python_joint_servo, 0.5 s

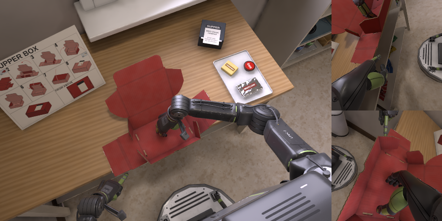R joints 52 15 -69 81 57 -79 -20, 445 -19 814, -8 -39 -92, 19 90 -40, 73, tips 15 3 125, 21 90 126, 4 91 125, -12 92 122, -28 92 108. L joints -12 59 -18 112 58 -55 -21, 306 317 759, -16 17 -97, -68 70 24, 0, tips 31 -83 87, 27 -145 95, 5 -40 64, -10 -38 59, -21 -38 54. Torso joints 464. Base. Camera 148 166 1885, 34 -17 -92, -42 -91 1
right.servo_j([0.905, 0.257, -1.205, 1.409, 0.994, -1.385, -0.348])
right.gripper.move(0.073)
right.move_thumb(0.015, 0.003, 0.125)
right.move_index(0.021, 0.090, 0.126)
right.move_middle(0.004, 0.091, 0.125)
right.move_ring(-0.012, 0.092, 0.122)
right.move_little(-0.028, 0.092, 0.108)
left.servo_j([-0.206, 1.030, -0.309, 1.949, 1.007, -0.952, -0.368])
left.gripper.move(0.000)
left.move_thumb(0.031, -0.083, 0.087)
left.move_index(0.027, -0.145, 0.095)
left.move_middle(0.005, -0.040, 0.064)
left.move_ring(-0.010, -0.038, 0.059)
left.move_little(-0.021, -0.038, 0.054)
torso.move(0.464)
base.move(0.000, 0.000, 0.000)

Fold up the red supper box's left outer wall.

right.servo_j([0.899, 0.242, -1.226, 1.379, 0.976, -1.388, -0.344])
right.gripper.move(0.085)
right.move_thumb(0.015, 0.003, 0.124)
right.move_index(0.021, 0.115, 0.119)
right.move_middle(0.003, 0.091, 0.126)
right.move_little(-0.028, 0.093, 0.108)
left.servo_j([-0.075, 1.017, -0.332, 1.931, 1.066, -1.035, -0.403])
left.move_index(0.025, -0.148, 0.090)
left.move_ring(-0.009, -0.038, 0.059)
left.move_little(-0.020, -0.037, 0.055)
base.move(0.000, 0.000, 0.001)
